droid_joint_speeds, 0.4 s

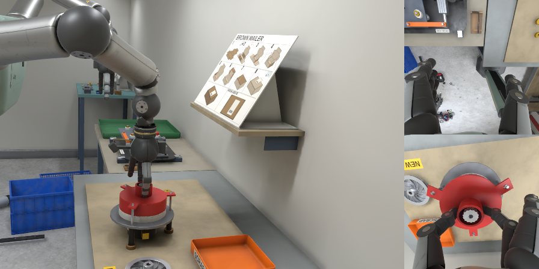R joints 107 43 -120 110 -69 5 62, 493 -235 156, 0 -1 -100, -6 100 -1, 41, tips 0 -32 145, 23 96 134, 0 26 146, -23 97 134. L joints -8 132 7 126 -60 30 -129, 398 392 323, 0 0 -100, 0 -100 0, 126, tips 0 76 145, 23 -74 147, 0 -74 147, -23 -74 147. Torso joints 838. Base. Camera 372 -1280 572, 25 94 -23, 97 -24 8

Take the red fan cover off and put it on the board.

[0.11, 0.02, 0.04, 0.05, -0.08, 0.09, 0.03, 0.80, 0.000, 0.006, -0.002, 0.000, -0.012, 0.010, 0.000, -0.005, -0.002, 0.000, -0.013, 0.009, 0.00, 0.00, 0.00, 0.00, 0.00, 0.00, 0.00, 0.00, 0.000, 0.000, 0.000, 0.000, 0.000, 0.000, 0.000, 0.000, 0.000, 0.000, 0.000, 0.000, 0.001, 0.000, 0.000, 0.000]
